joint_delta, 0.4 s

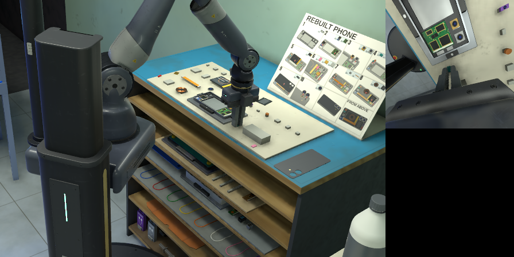R joints 55 38 101 0 41 77, 288 -327 23, 0 0 -100, 74 -68 0, 9. Torso joints 512. Base. Camera -1205 -588 879, 83 23 -51, 29 -95 6

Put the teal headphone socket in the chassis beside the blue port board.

R490483500500518505497 B500500500
